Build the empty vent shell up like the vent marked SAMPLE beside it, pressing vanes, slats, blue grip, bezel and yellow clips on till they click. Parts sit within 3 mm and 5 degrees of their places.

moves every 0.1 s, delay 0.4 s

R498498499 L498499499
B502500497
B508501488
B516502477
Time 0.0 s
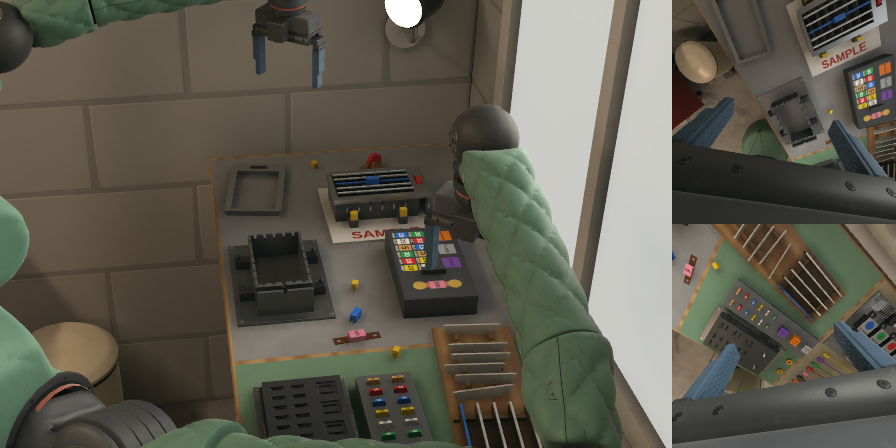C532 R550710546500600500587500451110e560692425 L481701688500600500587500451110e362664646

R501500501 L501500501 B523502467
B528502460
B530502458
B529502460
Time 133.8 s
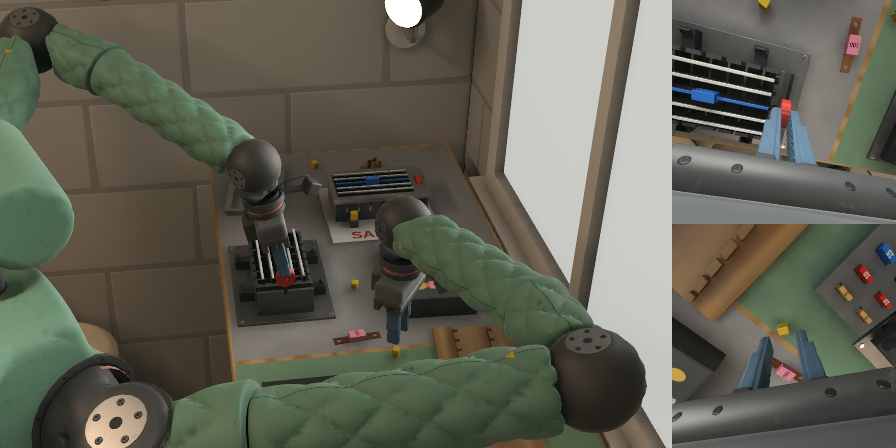C532 R529771590500600500458500409028e574694474 L481760619521598504516500401009e365680682

R498499500
hold
hold
L499505501
L500511501499500500500
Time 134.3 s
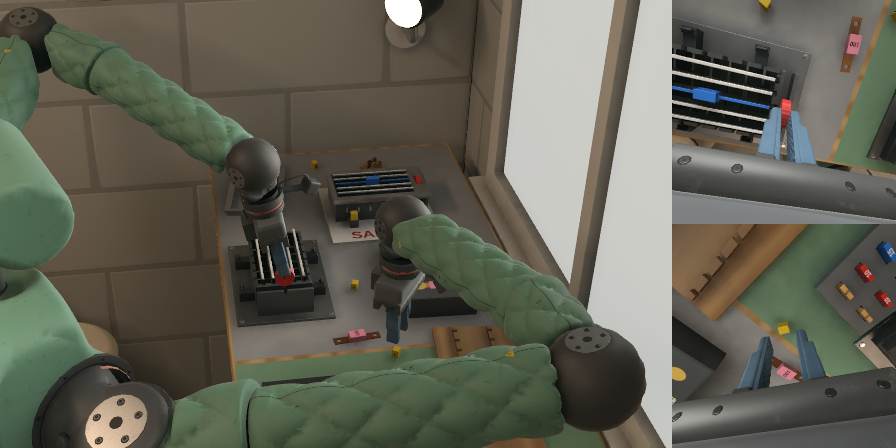C532 R529771591500600500458500409028e574694475 L481760620521598504516500401009e364680682

L500513501
L499511500e506507501
L498510499
L499507499
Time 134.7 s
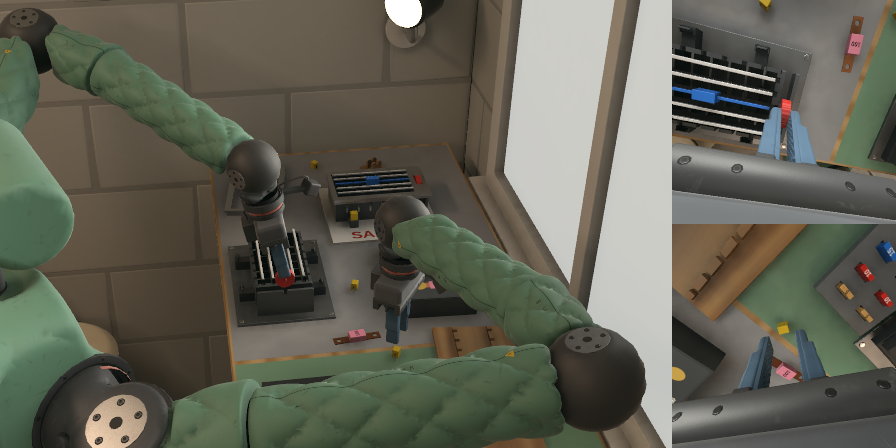C532 R529771591500600500458500409028e574694475 L481762620521598504516500401009e364680682

L499505500
hold
hold
L499499500
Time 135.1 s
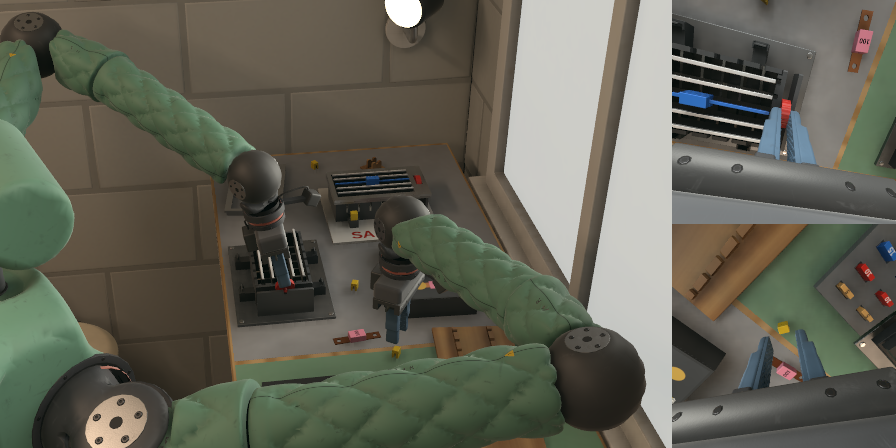C532 R529771591500600500458500409028e574694475 L481766620521598503516500401009e365683683

hold
hold
hold
hold
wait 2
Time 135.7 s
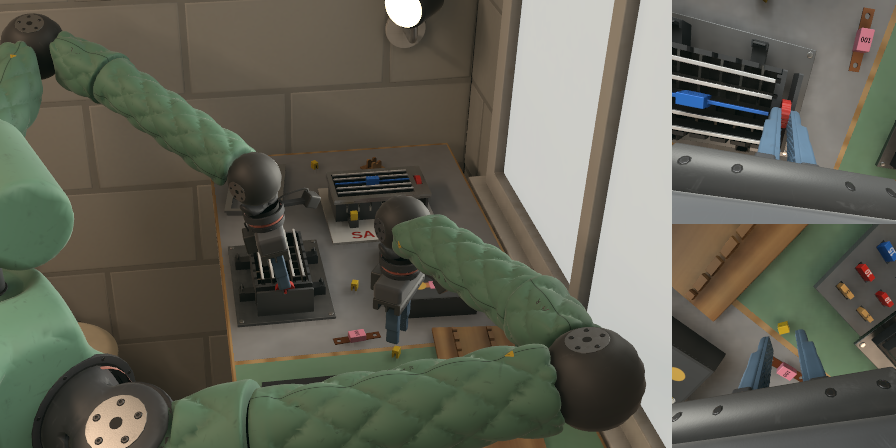C532 R529771591500600500458500409028e574695475 L481767620520598503516499401009e366683683

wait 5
L499499500500500500510
L499499500500500500504
hold
hold
hold
hold
L498497499
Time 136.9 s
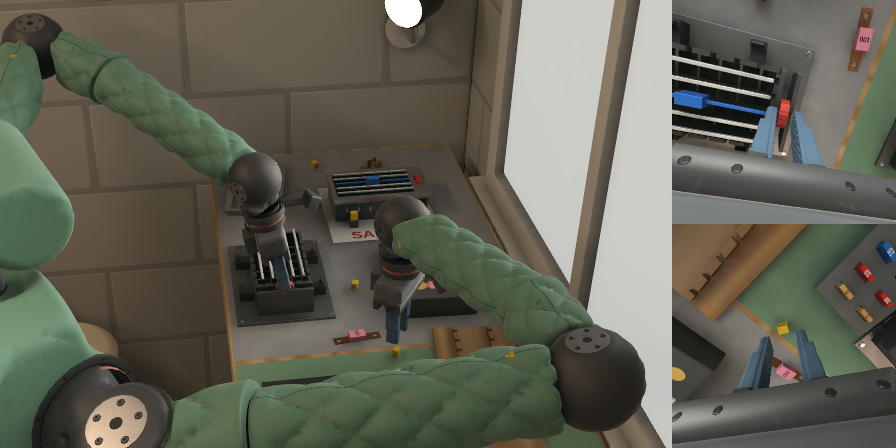C532 R529771591500600500458500409028e574694475 L481767619520598502516499401018e366683683

L499489502
L499480507500498500500
L498477523500491501500
L496480540500485502513e483496500
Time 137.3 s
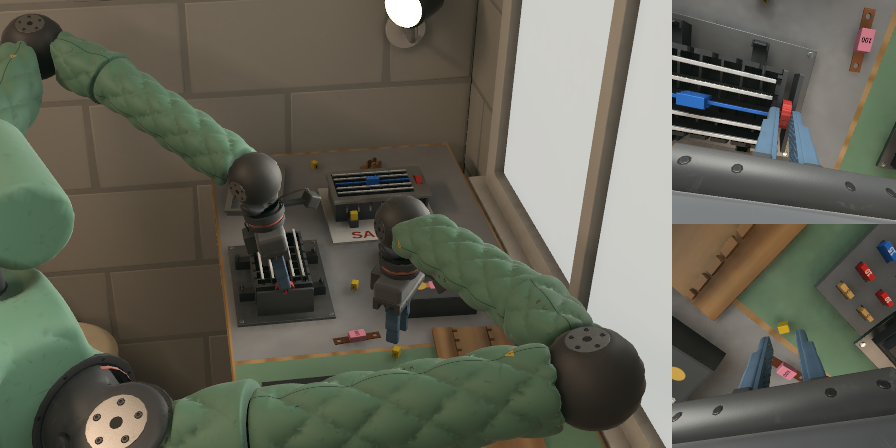C532 R529771591500600500458500409028e574694475 L481767620520598503516499401013e366683683

L495487555499479503500e480499501
L494494561499477503500e483504502
L493499566499475503500e484509504
L494499565499475503500e488507503
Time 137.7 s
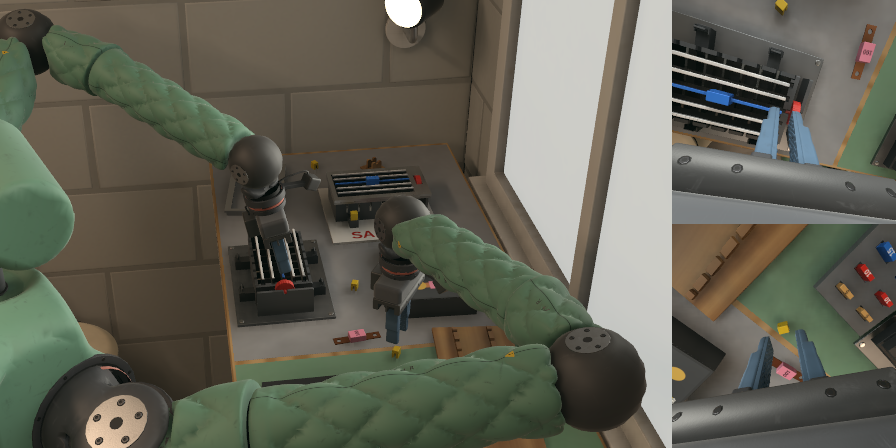C532 R529771591500600500458500409028e574694475 L481761624520598504521500402013e362681683

L494500566498474503500e493506502
L494499564498475503500e496507502
L494498565498475503500e498508503
L494499565498475502500e502509503
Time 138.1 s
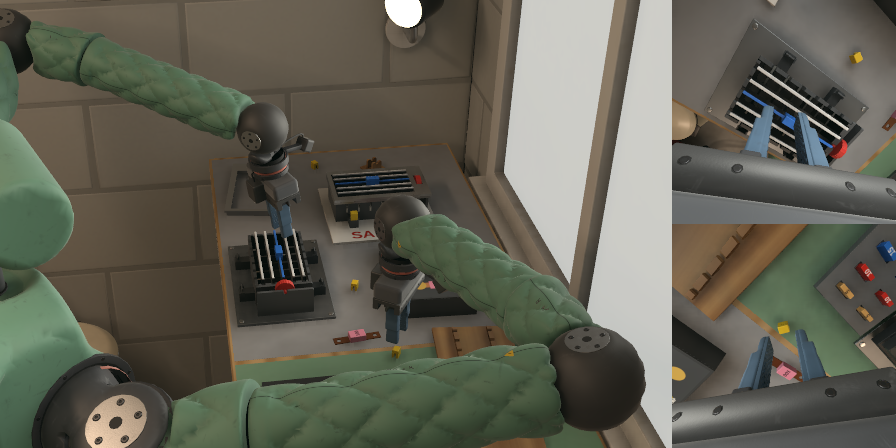C532 R529771591500600500458500409028e574694475 L478758653512599508555500417026e353681683

L495499563497475501500e505509503
L495499565497475502500e509510503
L495498565497475502500e513507502
L496498563498476501500
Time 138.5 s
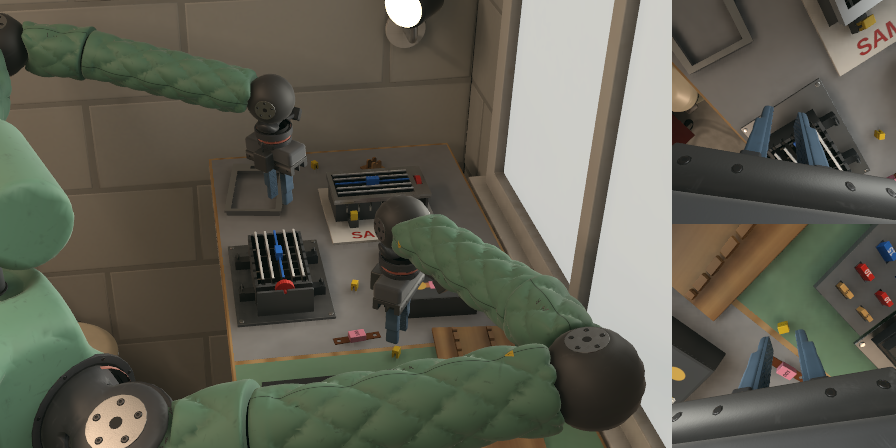C532 R529771591500600500458500409028e574694475 L476758680505600507582500442026e348683684

L496501556498478500500
L496506546498481500500
L497516530499488500500
L499525516500494500500e516515504
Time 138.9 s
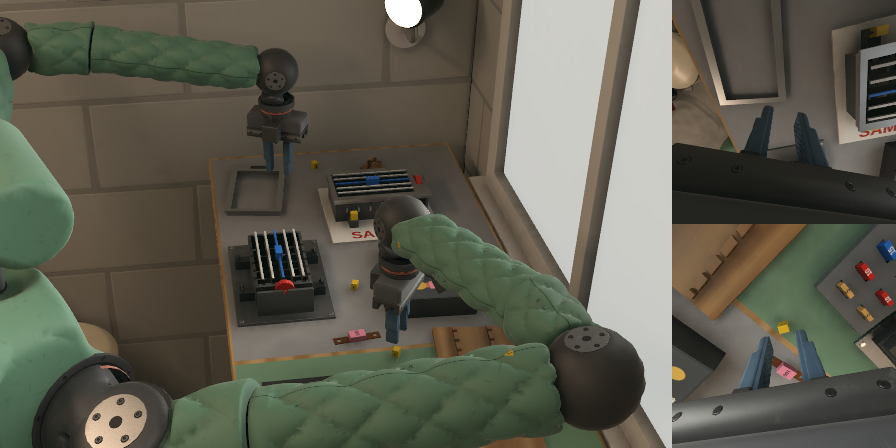C532 R529771591500600500458500409028e574694475 L474758708501600502597500476026e349686685

L500528505e513513503
L500522501501499500500
L499513499
hold
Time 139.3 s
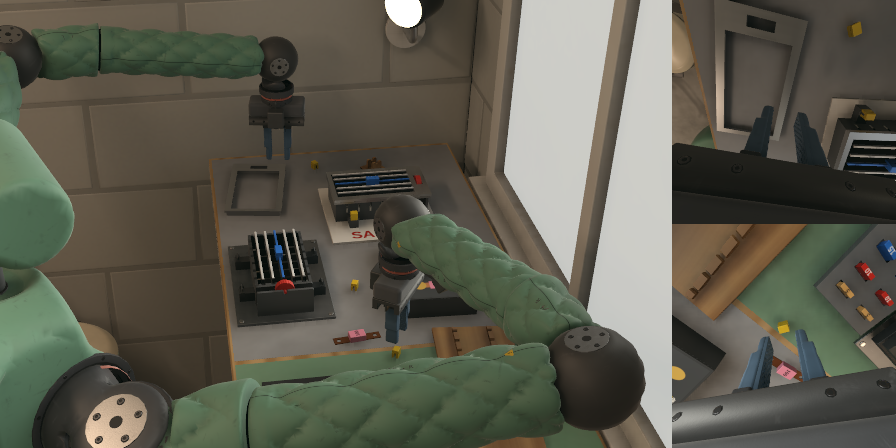C532 R529771591500600500458500409028e574694475 L473763725500600499600500499026e352690686

L500499499
hold
hold
L499498499
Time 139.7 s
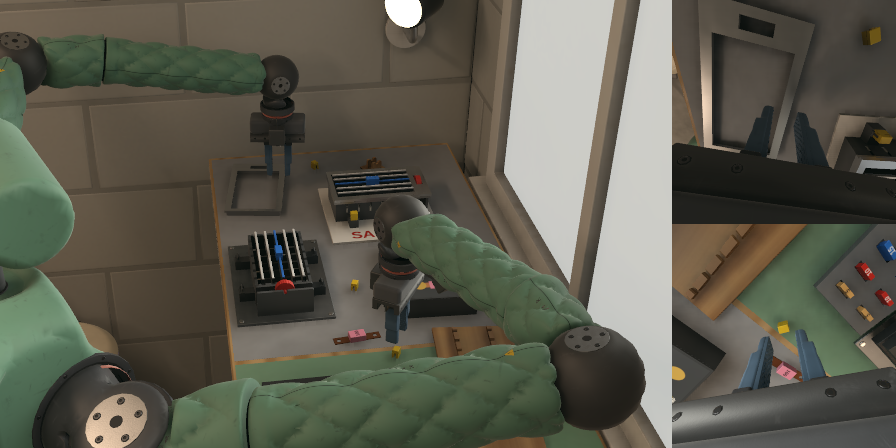C532 R529771591500600500458500409028e574694475 L473772726500600500600500500026e354693687

L499498498
L499497498
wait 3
L501508498
L502518498
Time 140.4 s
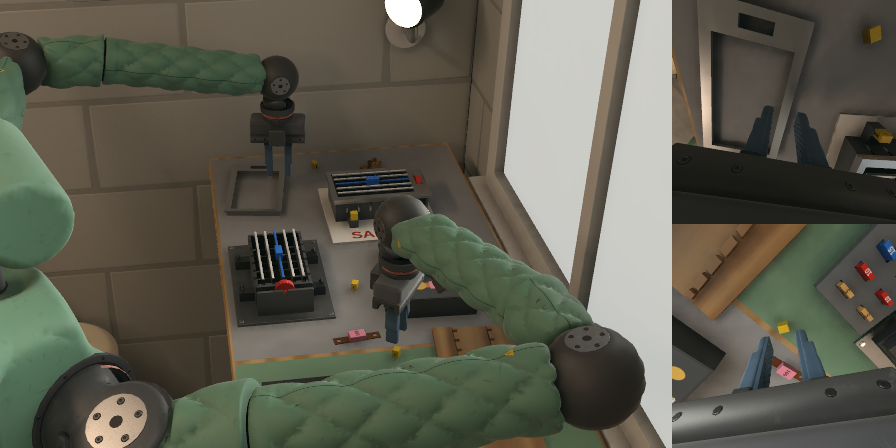C532 R529771591500600500458500409028e574694475 L473772726500600500600500500026e354693687

L502520498500501500500
L501516499
L500508499e510507501
L499502499500500499474e509502500
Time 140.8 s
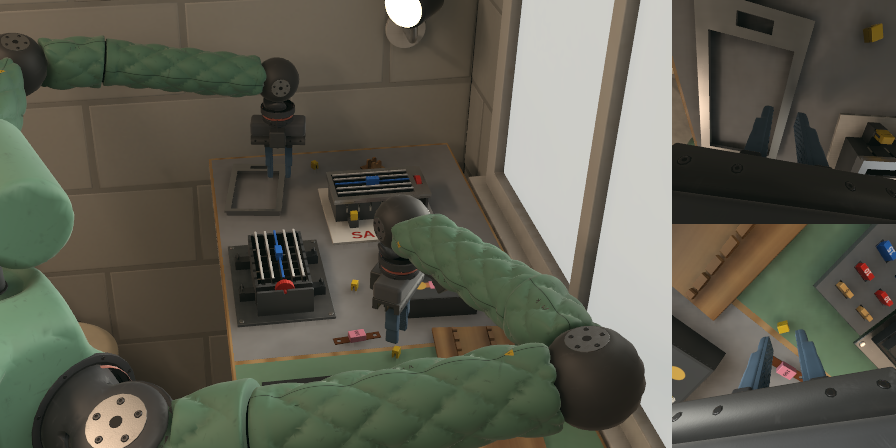C532 R529771591500600500458500409028e574694475 L473774725500600500600500500026e354694687

Le508502500
hold
hold
L500496499
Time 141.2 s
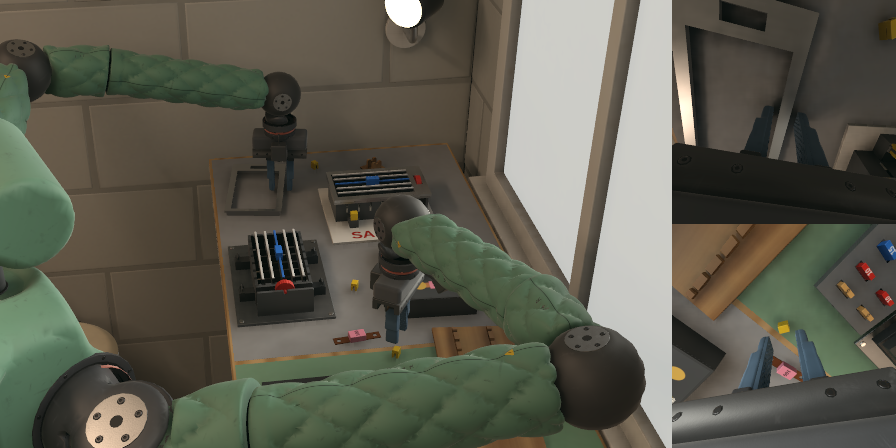C532 R529771591500600500458500409028e574694475 L474781725500600500600500499026e355697688

L500487499
L499475499
L499462499
L499455497500501501500e506486496
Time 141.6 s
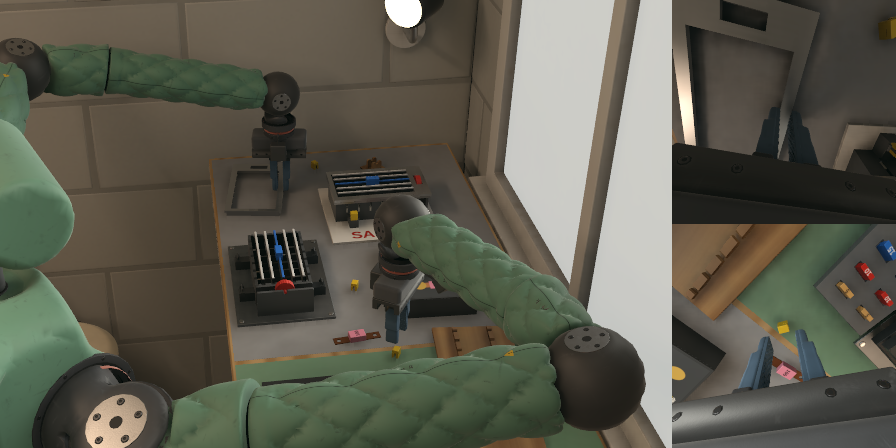C532 R529771591500600500458500409028e574694475 L474780725500600500600500499012e355697687

L498455490500508501500e504484496
L498462482500517500500e501488497
L497476475500525500500e498496499
L495491470500529500500e497501500
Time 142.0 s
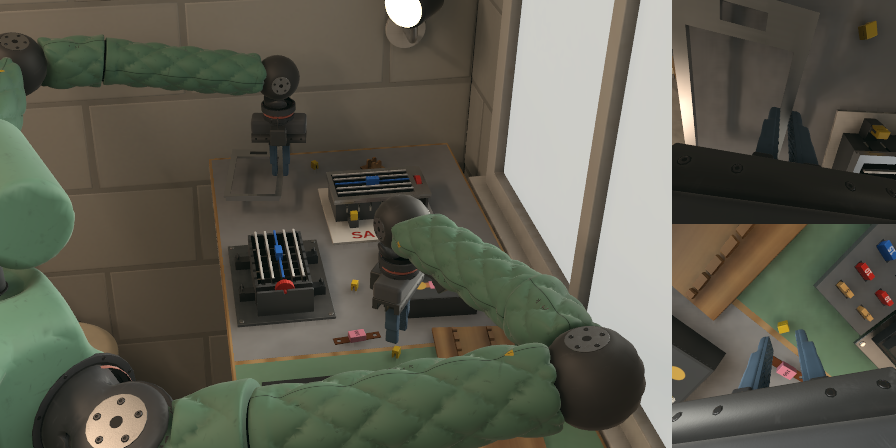C532 R529771591500600500458500409028e574694475 L474772725501600500600499499012e354694687

L496498468500530500500
L496498467500531500500
L496499467500532501500
L496499467500532501500e500504501
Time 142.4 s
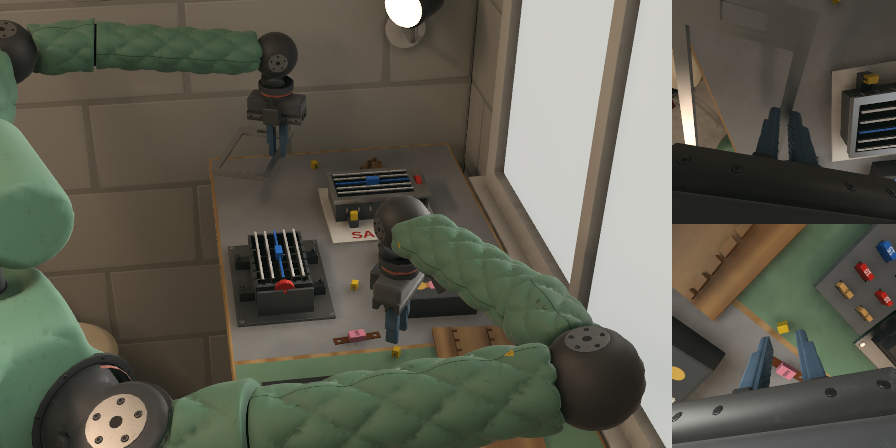C532 R529771591500600500458500409028e574694475 L473757717500600500596500472012e351687685

L496498467500532500500e501503501
L496498468499531500500e501503501
L496499468499531500500e502506502
L496499468500531500500e503504501
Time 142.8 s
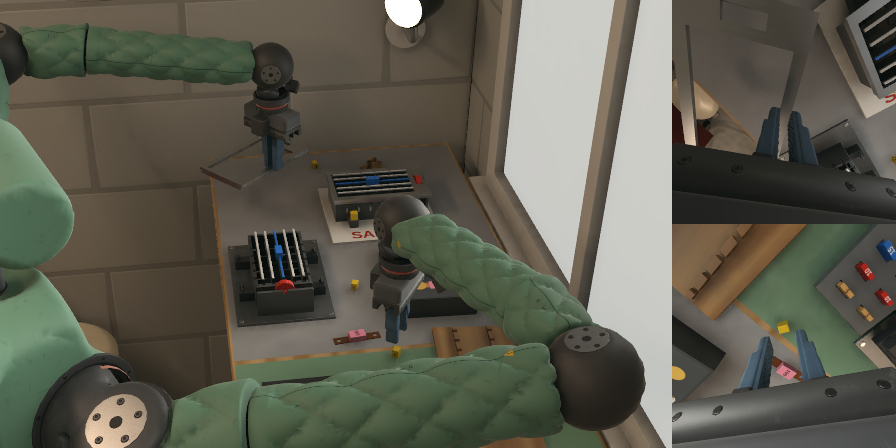C532 R529771591500600500458500409028e574694475 L472757703500600501573500432012e346688685

L496498467500531500500
L496498467500531500500
L495498467500531500500
L495498468500531500500e505503501
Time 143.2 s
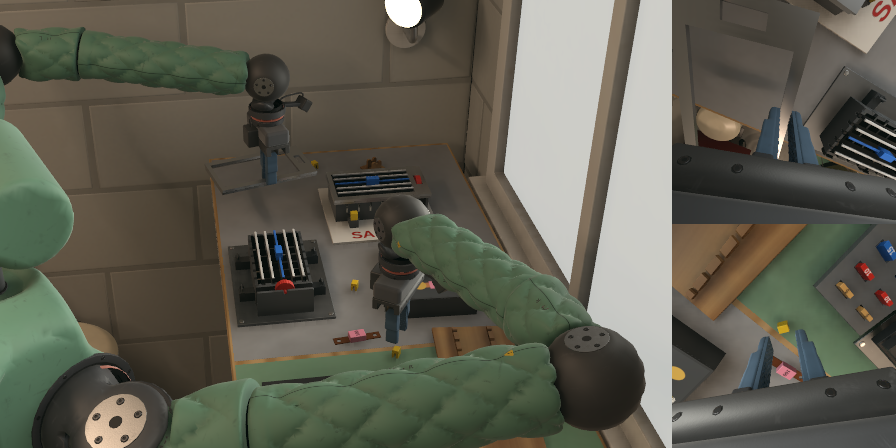C532 R529771591500600500458500409028e574694475 L470757690500600500535500406012e344689685

L496499468500531501500e507501501
L497499468500531500500e508502501
L496499468500531500500
L495498468500531500500
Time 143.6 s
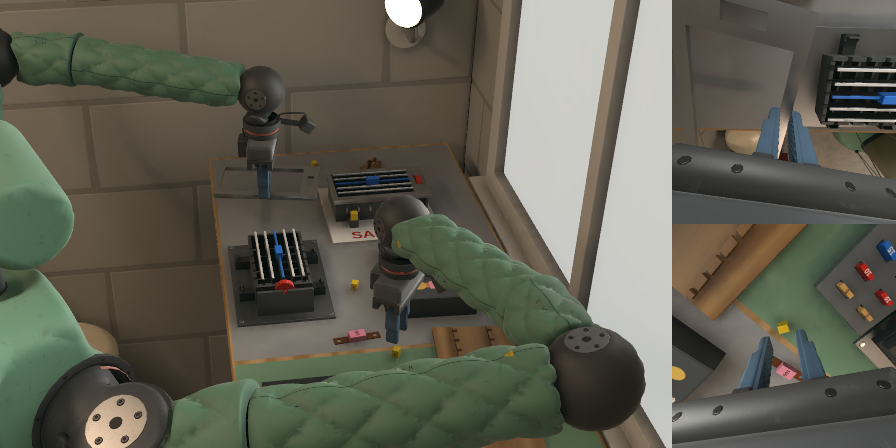C532 R529771591500600500458500409028e574695475 L469756676500600500489500401012e342690685

L496498468500531500500
L496499467499531500500e510503501
L496499467499531500500e510501501
L496498468500531500500e511502501
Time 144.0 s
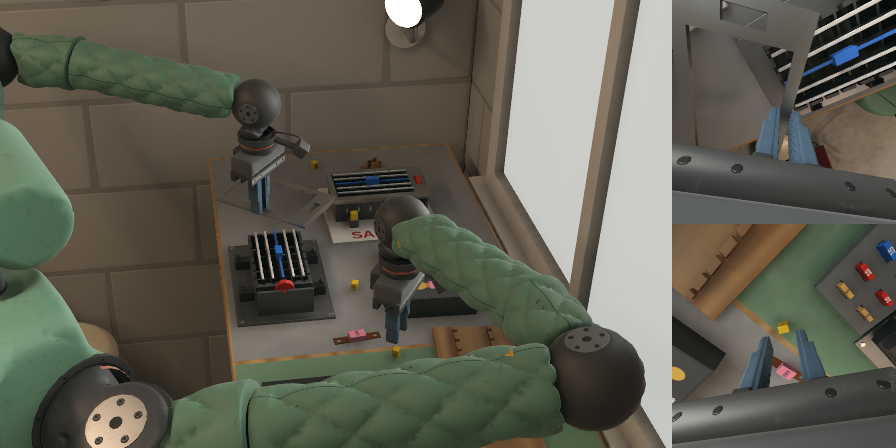C532 R529771591500600500458500409028e574695475 L467757663500600500446500416012e343690686

L496499469500530500500e513504501
L496501471500528500500e513505501
L497506479500520500500
L498511487500512500500
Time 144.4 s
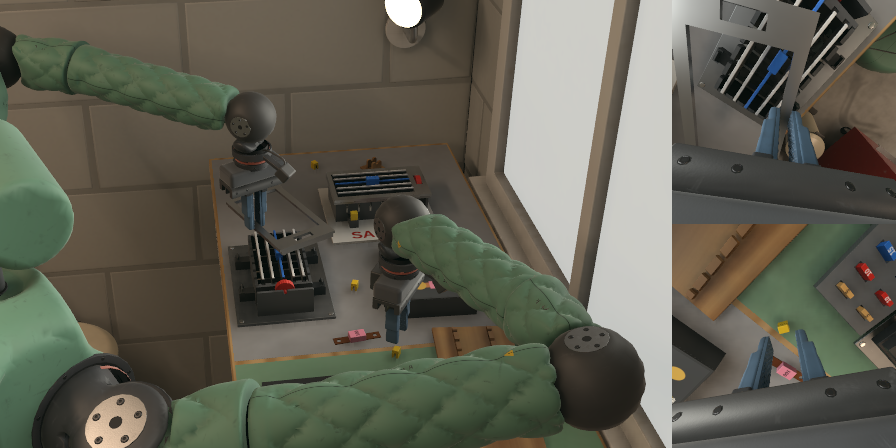C532 R529771591500600500458500409028e574694475 L466756649500600500414500449012e345690686

L498508495
hold
hold
L499498499500500499500
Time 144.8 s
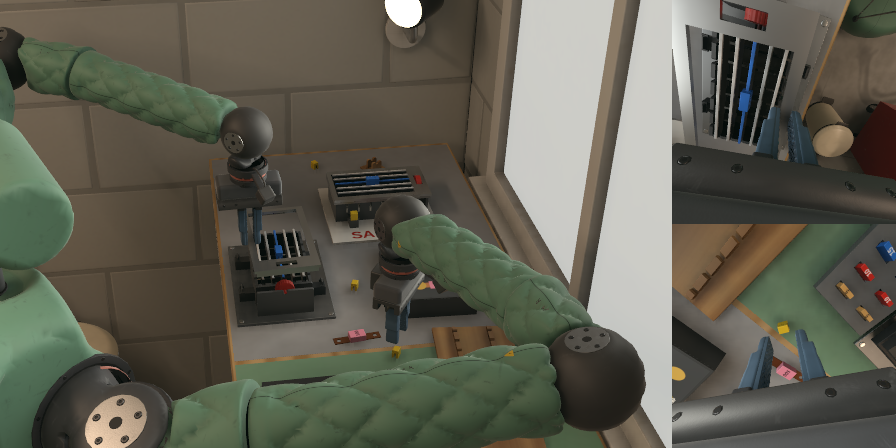C532 R529771591500600500458500409028e574694475 L465759639500600500402500482012e349691686

hold
L500499500500500500500
L500502501499500504500
L500506500499500508500
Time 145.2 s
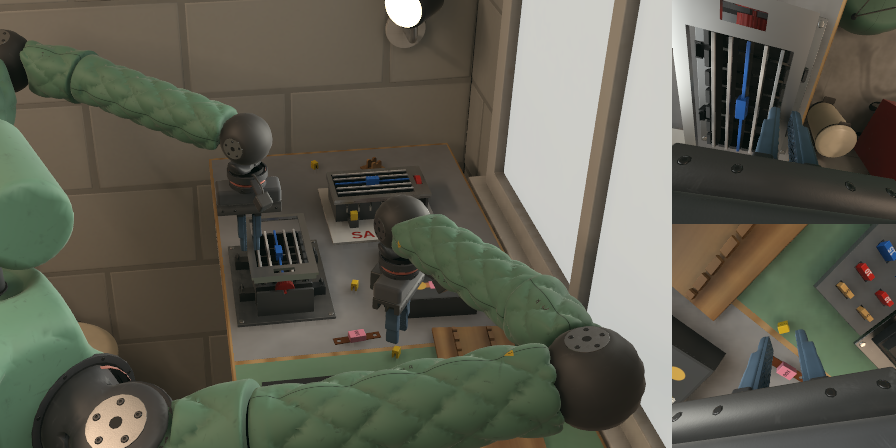C532 R529771591500600500458500409028e574694475 L465760638500600500401500484012e349692686

L500508500499500507500
L500507500499500504500
L499506500
L499505499
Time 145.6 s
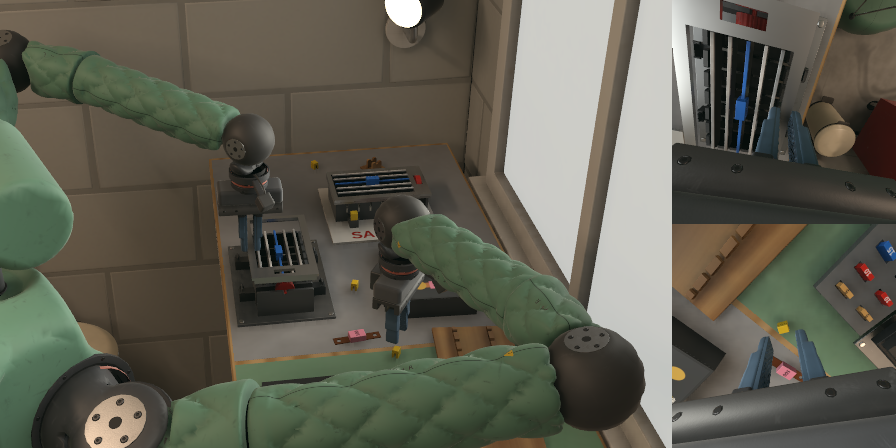C532 R529771591500600500458500409028e574694475 L465761638496600499401496484012e350693686

L499503499
L499501499500500500510
L499499500500500500508
hold
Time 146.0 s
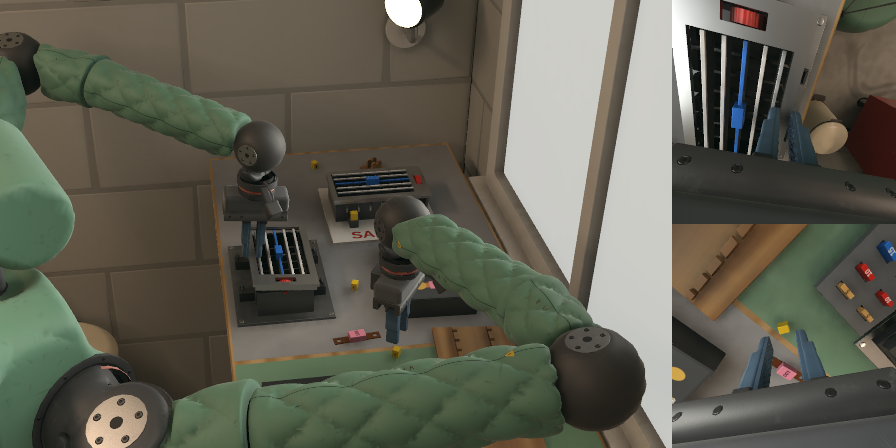C532 R529771591500600500458500409028e574694475 L465764639490600498402490484012e354694687

hold
hold
hold
hold
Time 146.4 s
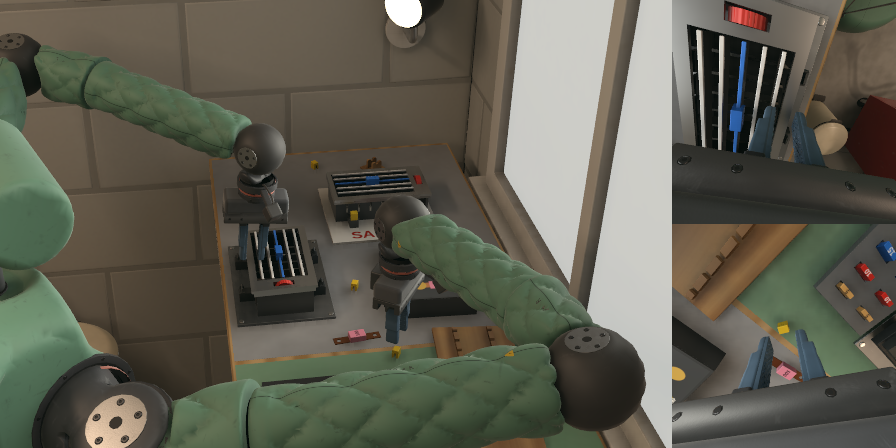C532 R529771591500600500458500409028e574694475 L465765638490600498402490484022e355694687

hold
L502492500501500499500e504496499
L505486500501500498540
L511488501500500497540
L517494502500500496540
L521498503501500496540
L520500503501500496527
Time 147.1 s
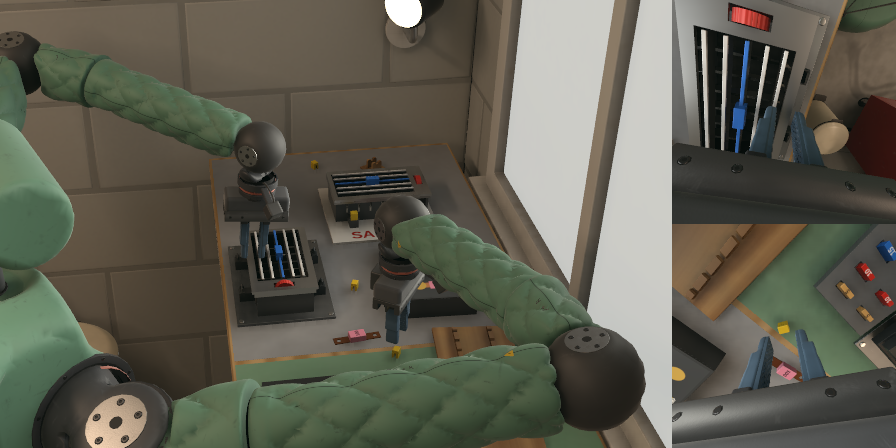C532 R529771591500600500458500409028e574695475 L466764639491600499402491484020e355693687

L516503503501500496500
L510506501501500497500
L504509500500500498500e507506501
L501511500
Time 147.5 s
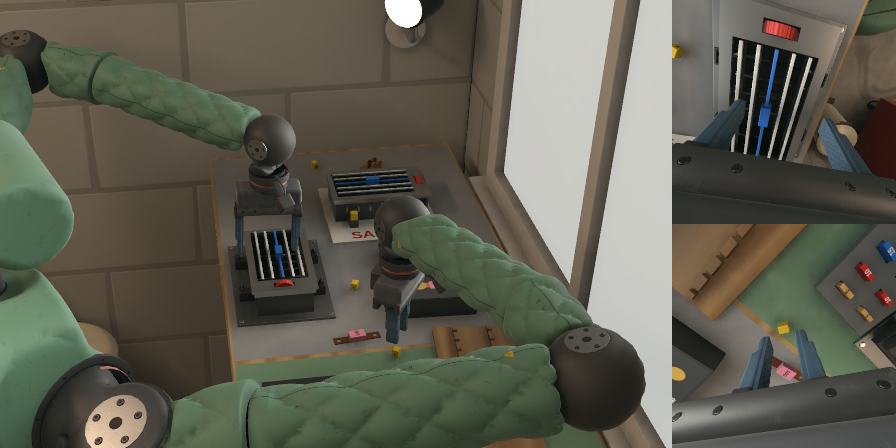C532 R529771591500600500458500409028e574695475 L474762640496600499401496484093e358692686

L499511500
L498510500
L498510500
L499514500
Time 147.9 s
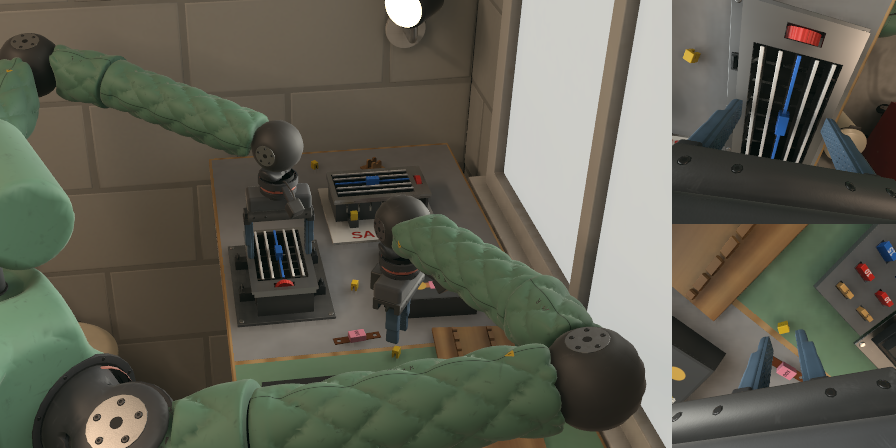C532 R529771591500600500458500409028e574694475 L478765640500600500401500484093e361694686

L499514500
L499513500
L498507500
L498501500
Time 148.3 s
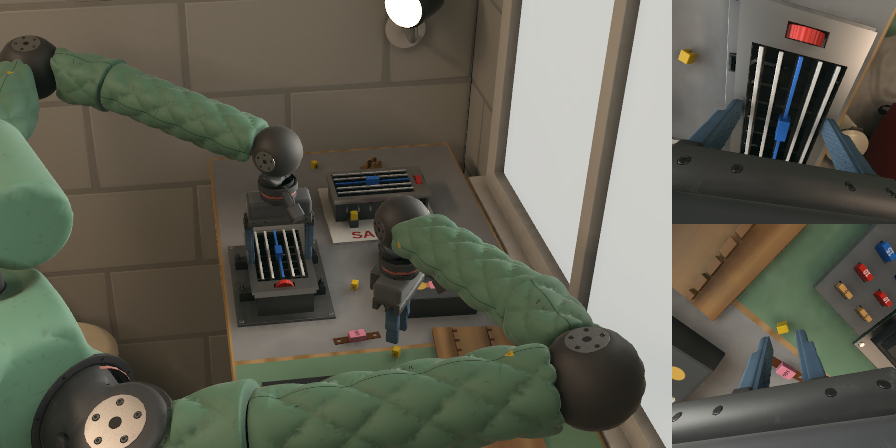C532 R529771590500600500458500409028e574694475 L478767640500600500401500484093e362695687

L498499500
hold
hold
hold
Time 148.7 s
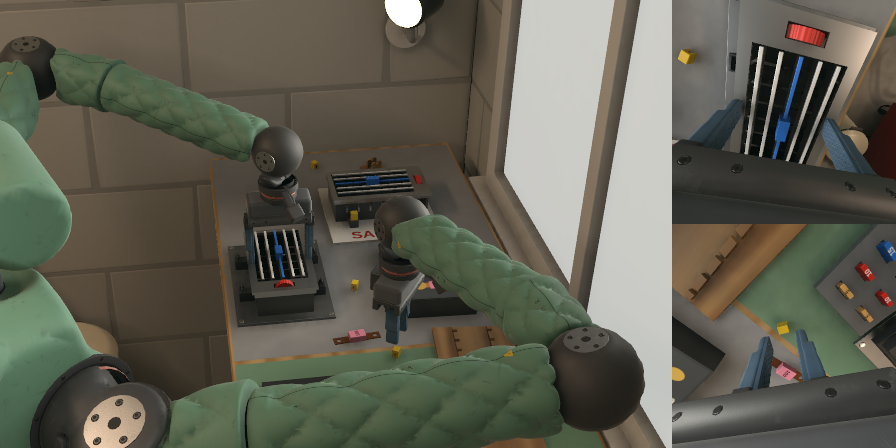C532 R529772591500600500458500409028e574695475 L478767640500600500401500484093e362696687

R498507500500498500500
R498516500500496500500
R499519500500496500500
R500515500
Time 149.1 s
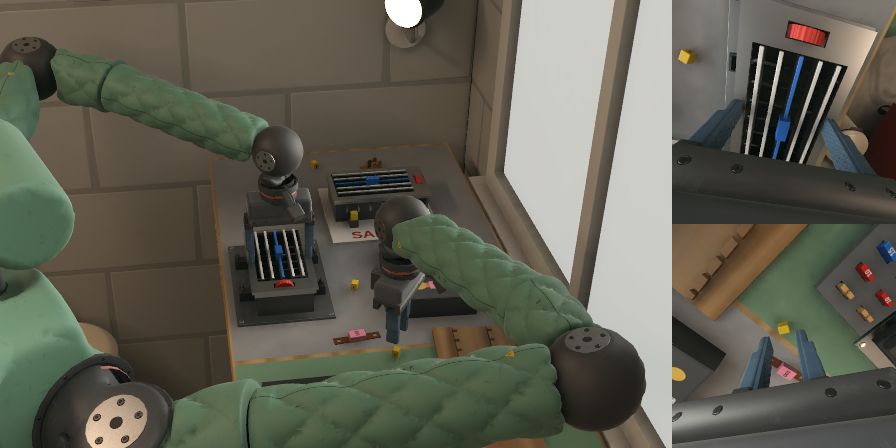C532 R529771591500600500458500409028e574694475 L478767640500600500401500484093e361696687

R499508499
R498502499500500499472
hold
R499499500
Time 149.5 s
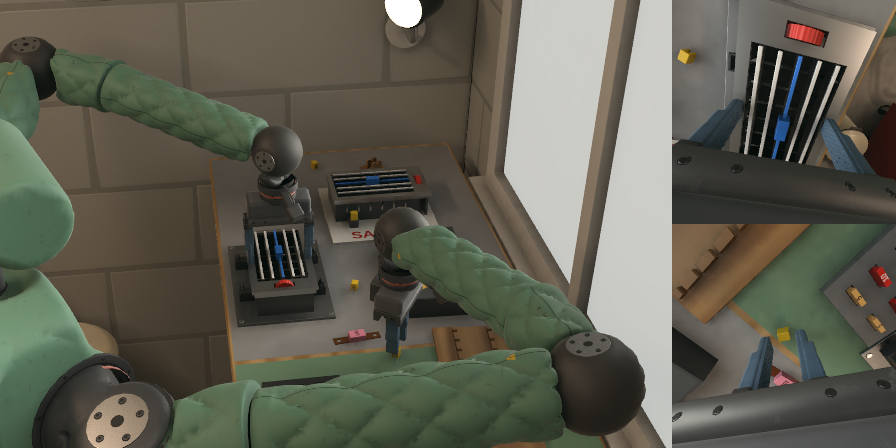C532 R529778591500600500462500407028e575697476 L478767640500600500401500484093e361696687

hold
R499497500 L499497500
R499488500 L500488502500499500500e502495499
R499477500 L500479507500497500500e500491498
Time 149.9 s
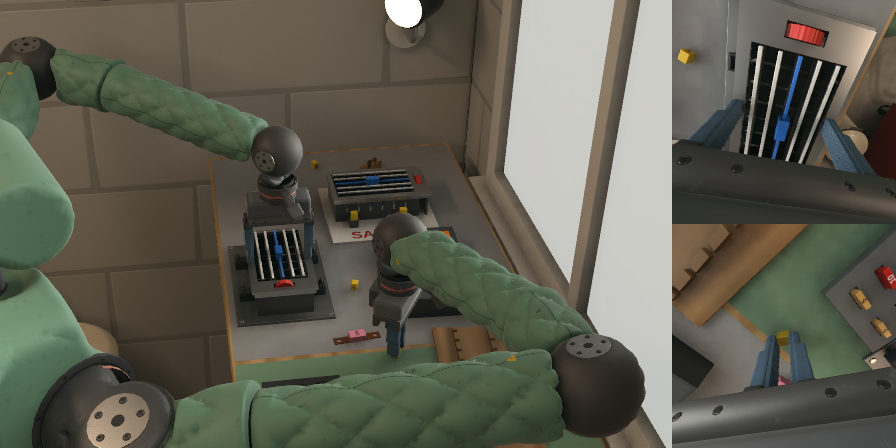C532 R529779591500600500462500407013e575698476 L478767640500600500401500484093e361696687

R499464499 L501477520500489500500e495493499
R497457501e496483501 L503482535500481500460e494498500
R492455509500497500500e495481512 L505490549500475500460e494501501
R485461520499493500500e495482525 L505496557500471500460e496503501
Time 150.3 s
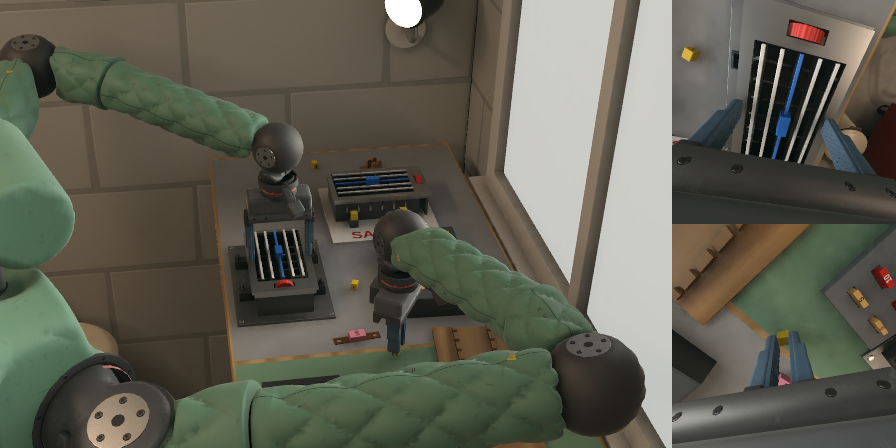C532 R529778591500600500462500407013e575698476 L478766641500600500401500483093e361695687

R476476533499488500500e495487544 L505499561501468500460e498505501
R468490543500484500500e493492558 L506499561501468500463e502505501
R465497548500482500500e491496563 L507498559501469499500e506505502
R464499549500482500500e489499565 L507498559501469499500e509505501
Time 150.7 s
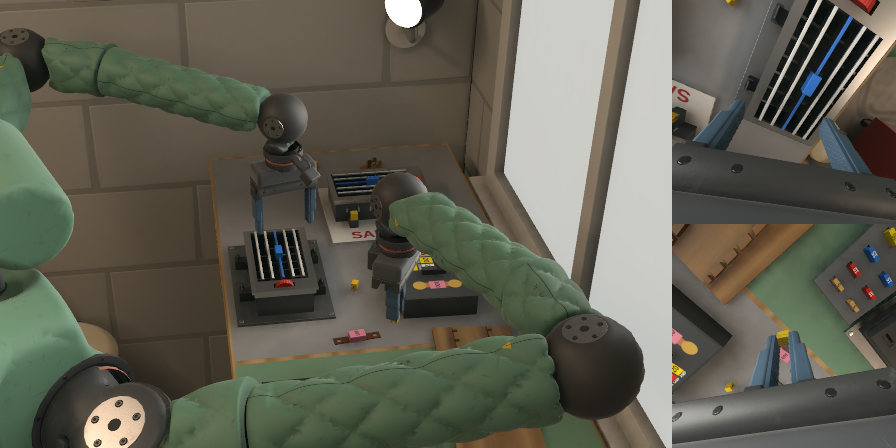C532 R527760593500600501465501406013e573690475 L480759657500600499411500455076e357692686

R464498547501482500500e486501563 L506498558500469500500e512504500
R465499545501483500500e484503559 L506498558500469500500e516506501
R469502540501485500500e485506553 L507498559501468500500e520506500
R476507532501488500500e488510543 L507498558501469500500e523506499
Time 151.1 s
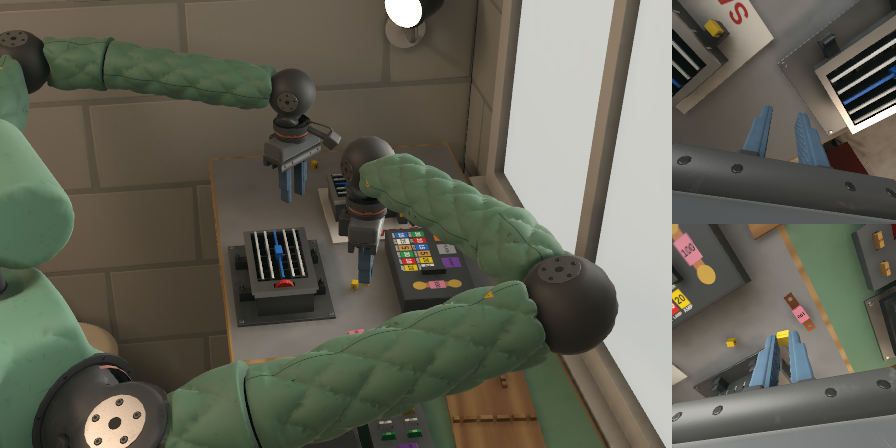C532 R514756612500600499488499401013e570685496 L483759683500600500441500420028e356693686

R487517518501493500500e494514528 L508498557501469500500e527507498
R495525506e499518516 L508498556501469500500e531509498
R499525500500499501500e502518509 L508498557501469500500e536510497
R500520498 L508498558501469500500e540512496
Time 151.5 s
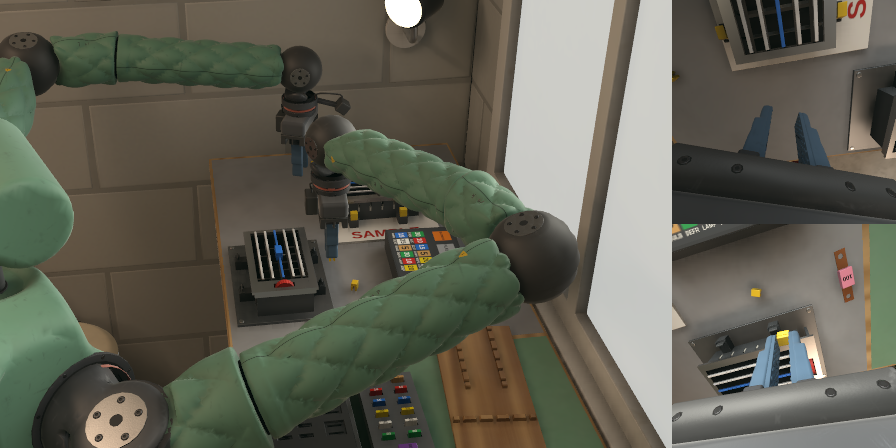C532 R501756629500600499509499400013e563684520 L485759706500600499478499403028e360693686

R500512499 L507500552501472500500e541514495
L505505543501477500500e540516495
L504514528501484500500
L503523515501491500500
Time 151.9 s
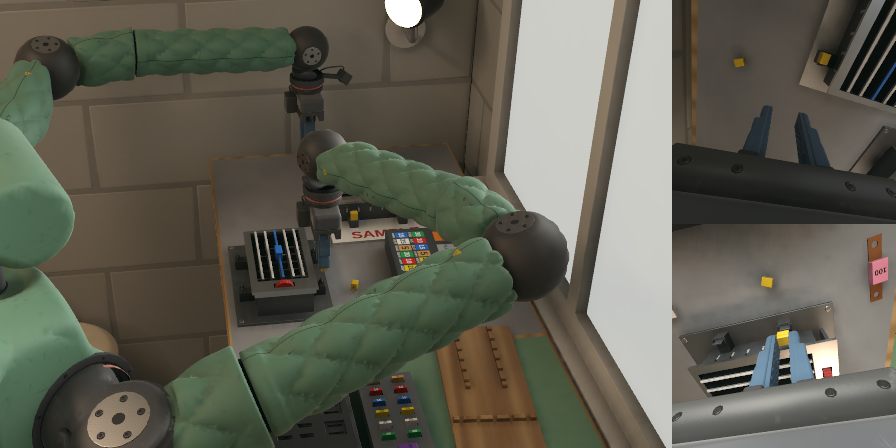C532 R498767634500600499516500401013e562689527 L488759734500600499529499404028e369695686

L501526505
L501521500501499500500
L500511498
L500502498
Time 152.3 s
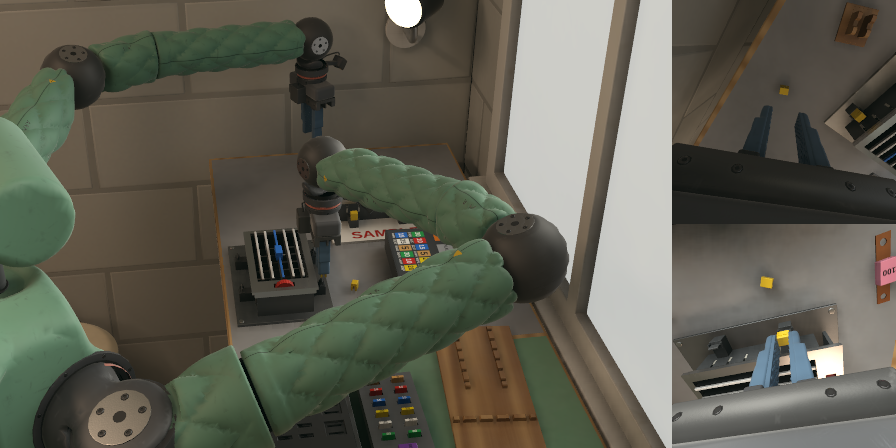C532 R497769634500600499516499401013e562690528 L490762750500600499555499416028e380698685

hold
hold
L500498498
hold
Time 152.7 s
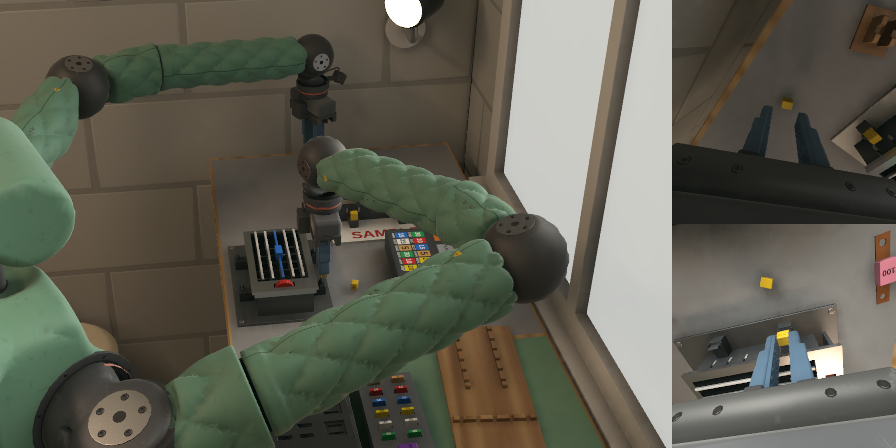C532 R497769634500600499516499401013e562690528 L490771752500600499557500418028e382704685

R501499498 L500498498
R501499497 L501498498
hold
L500498498
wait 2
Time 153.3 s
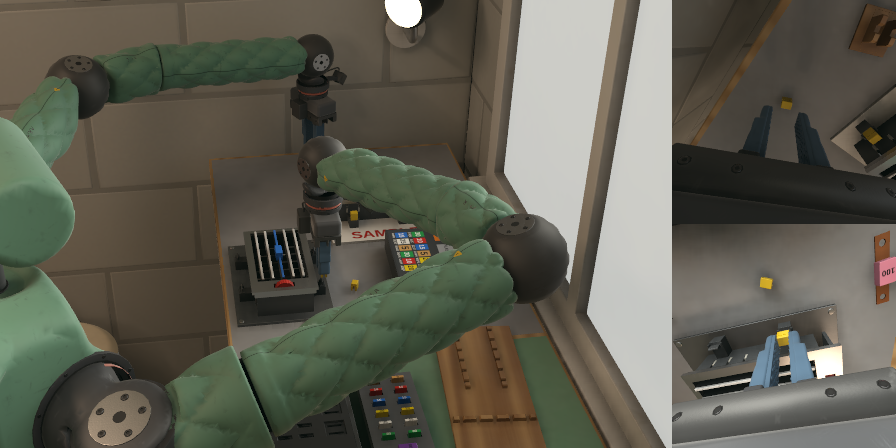C532 R498769634500600499516499401013e562690528 L490771752500600500557500418028e381704685

R498502499501500500500
R496505499
R497508498 L500498498
R499508499
R500508499
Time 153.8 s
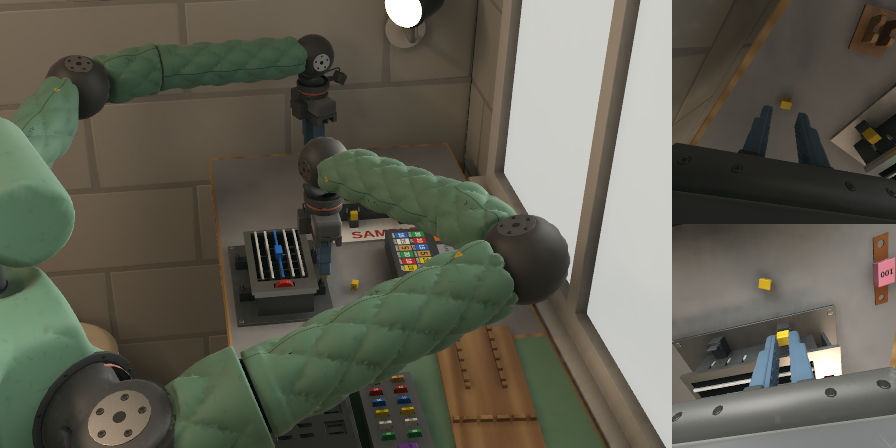C532 R498769634500600499516499401013e562690528 L490771752500600500557500418028e382704685

R500507499
R500508498
R500511498
R500512499
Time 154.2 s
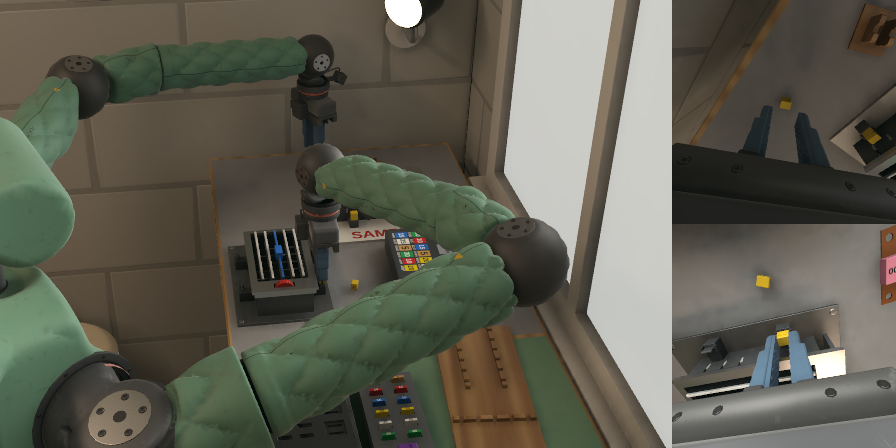C532 R497772634500600500516500401013e563692528 L491771751500600500557500418028e382704685

R500510499
R500506499
R500501499
R500498499
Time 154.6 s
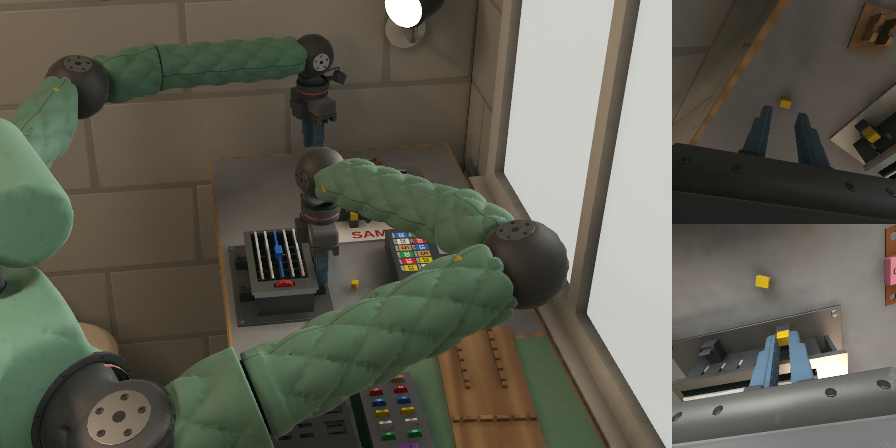C532 R497773634500600501516501401013e563693529 L490771751500600500557500418028e382704685

R500497499
R500496499
hold
hold
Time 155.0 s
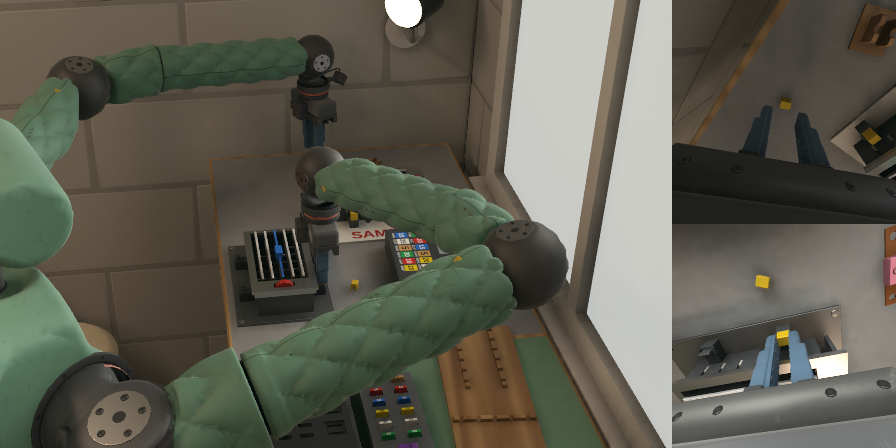C532 R497773634500600500516500401013e563693529 L491771751500600500557500418028e382704685

hold
R500498498
hold
hold
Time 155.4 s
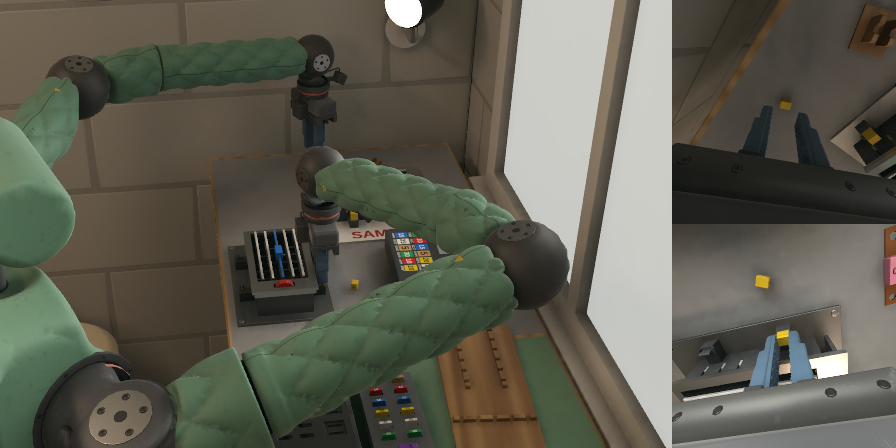C532 R497773634500600500516500401013e563693529 L491771751500600500557500418028e382704685

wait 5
R500499499500500500510
R500499499500500500507
hold
hold
hold
R500491498
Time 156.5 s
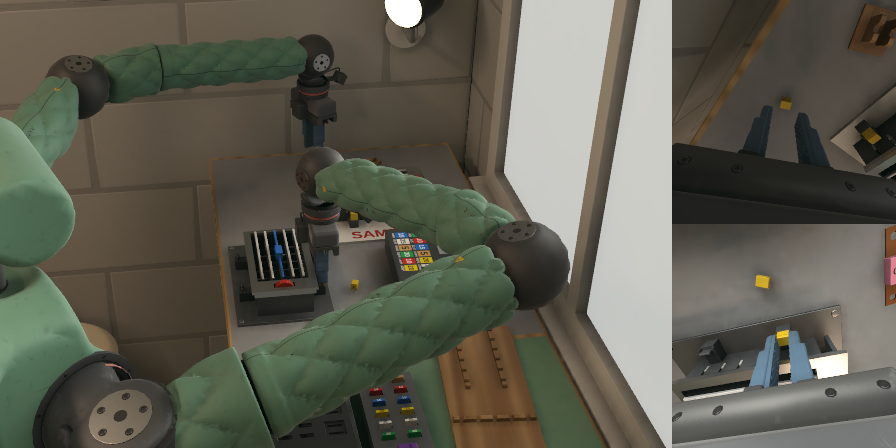C532 R497773634500600501516501401013e563693528 L491771751500600500557500418028e381704685

R500479498
R507468500500501500500
R517464502500502499508
R533470504500503500500e502494491
